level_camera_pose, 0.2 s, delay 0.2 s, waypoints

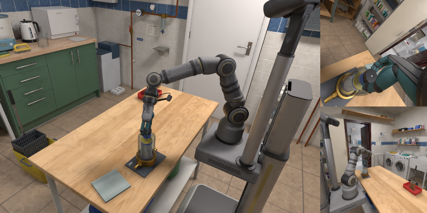R -23 549 729, 0 100 2, -29 1 -96, 45, tips 13 10 104, 18 68 105, 3 68 105. Base. Camera 1558, 3 50 86, 100 -6 0
R494637432500600502471501404045t500500500i500500500m500500500 B500500500

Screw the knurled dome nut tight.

R494637432500600500564500423046t499499500i500501500m500501500
